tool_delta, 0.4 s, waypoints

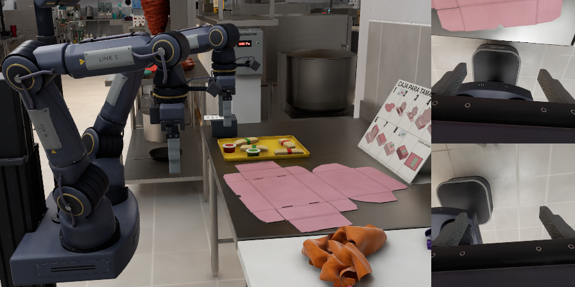R -93 310 948, 0 100 0, 10 0 -100, 110. L 20 313 1319, 0 100 0, 10 0 -100, 110. Base. Camera 1366, -1 28 96, 100 2 0

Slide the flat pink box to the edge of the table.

R501500588500500500500 L501499588500500500500 B500500500
